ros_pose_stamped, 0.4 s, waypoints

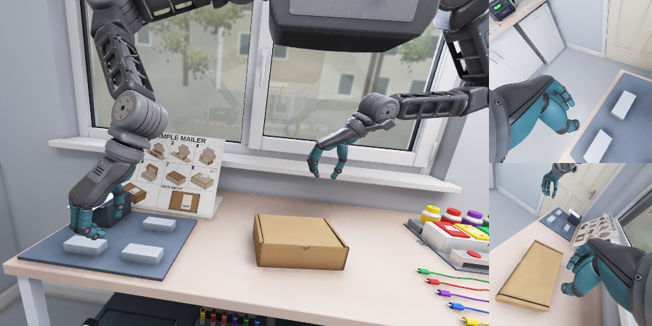R 13 -45 1053, 0 0 -100, 3 100 0, 31, tips 15 24 124, 21 70 125, 4 70 125, -12 70 121. L -249 441 979, 29 4 -95, 87 -44 25, 30, tips 15 -24 124, 21 -69 125, 4 -69 125, -12 -70 121. Base. Camera -611 145 1230, 96 7 -27, 10 -99 9
right_pose: {position: {x: 0.0133, y: -0.0454, z: 1.0525}, orientation: {x: -0.013, y: -1.000, z: -0.002, w: 0.000}}
right_gripper: {position: 0.0311}
right_thumb: {thumb_x: 0.0152, thumb_y: 0.0236, thumb_z: 0.1244}
right_index: {index_x: 0.0210, index_y: 0.0699, index_z: 0.1254}
right_middle: {middle_x: 0.0041, middle_y: 0.0696, middle_z: 0.1251}
right_ring: {ring_x: -0.0121, ring_y: 0.0703, ring_z: 0.1212}
left_pose: {position: {x: -0.2490, y: 0.4408, z: 0.9790}, orientation: {x: 0.836, y: 0.528, z: 0.137, w: 0.062}}
left_gripper: {position: 0.0297}
left_thumb: {thumb_x: 0.0151, thumb_y: -0.0245, thumb_z: 0.1240}
left_index: {index_x: 0.0211, index_y: -0.0690, index_z: 0.1251}
left_middle: {middle_x: 0.0042, middle_y: -0.0694, middle_z: 0.1252}
left_ring: {ring_x: -0.0122, ring_y: -0.0700, ring_z: 0.1213}
base: {forward: 0.0000, left: 0.0000, turn_left: 0.000}

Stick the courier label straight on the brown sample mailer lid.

right_pose: {position: {x: 0.0136, y: -0.0455, z: 1.0525}, orientation: {x: -0.013, y: -1.000, z: -0.002, w: 0.000}}
right_gripper: {position: 0.0313}
right_thumb: {thumb_x: 0.0153, thumb_y: 0.0233, thumb_z: 0.1244}
right_index: {index_x: 0.0209, index_y: 0.0697, index_z: 0.1256}
right_middle: {middle_x: 0.0040, middle_y: 0.0703, middle_z: 0.1247}
right_ring: {ring_x: -0.0122, ring_y: 0.0703, ring_z: 0.1212}
left_pose: {position: {x: -0.2001, y: 0.5314, z: 0.9781}, orientation: {x: 0.788, y: 0.499, z: 0.339, w: 0.129}}
left_gripper: {position: 0.0300}
left_thumb: {thumb_x: 0.0150, thumb_y: -0.0243, thumb_z: 0.1240}
left_index: {index_x: 0.0212, index_y: -0.0685, index_z: 0.1251}
left_middle: {middle_x: 0.0043, middle_y: -0.0697, middle_z: 0.1251}
left_ring: {ring_x: -0.0122, ring_y: -0.0699, ring_z: 0.1213}
